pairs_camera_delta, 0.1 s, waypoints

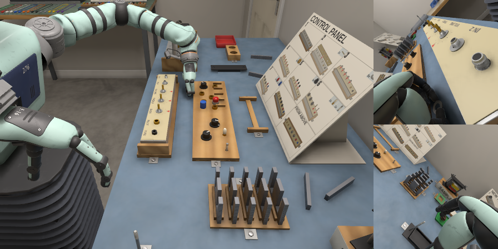R -160 69 353, 1 81 59, 100 0 -2, 81, tips 13 -10 103, 18 89 104, 3 90 105. L 7 -108 949, 2 84 55, -14 -54 83, 8, tips 14 -23 90, 15 -50 92, 6 -37 62. Base. Camera 457, -1 -81 -59

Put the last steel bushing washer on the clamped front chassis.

R: position x=+0 y=+1 z=+0 rotation rx=+0.0 ry=+0.1 rz=-0.2 | L: position x=+0 y=+2 z=+1 rotation rx=+0.0 ry=-0.2 rz=+0.2 grip=-8 thumb thumb_x=+1 thumb_y=-3 thumb_z=-1 index index_x=+1 index_y=+4 index_z=-2 middle middle_x=+0 middle_y=+0 middle_z=-4 | base forward=+0 left=+0 turn_left=+0.0
